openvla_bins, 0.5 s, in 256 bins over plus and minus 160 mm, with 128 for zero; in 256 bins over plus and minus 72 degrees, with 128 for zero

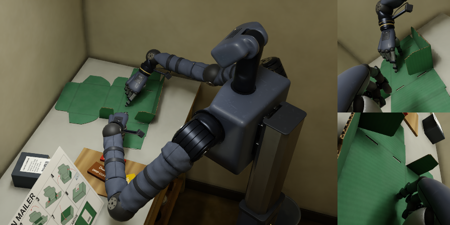R -163 -64 2227, -28 60 74, -51 56 -65, 62, tips 9 -6 123, 12 98 125, 6 44 73, -10 40 65, -22 39 58. L -184 71 1978, -1 45 89, -9 89 -45, 23, tips 16 -20 106, 16 -74 108, 6 -44 74, -10 -40 66, -21 -39 60. Base. Camera 1486, 4 -73 -68

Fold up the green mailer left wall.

128 128 128 128 128 128 156 128 128 128 128 128 128 128 128 128 128 128 128 128 128 128 127 137 120 130 130 130 63 128 128 128 128 128 128 128 128 128 128 128 128 128 128 128 128 128 128
